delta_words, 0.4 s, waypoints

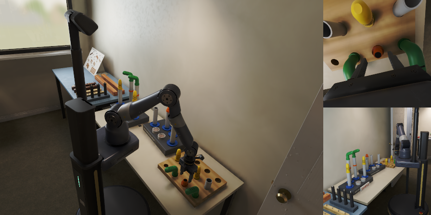R 228 983 900, -1 100 0, 60 0 -80, 62. Base. Camera 1085, 4 49 87, 100 -8 0

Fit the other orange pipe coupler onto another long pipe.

R right 1 down 54 near 3 B500500500
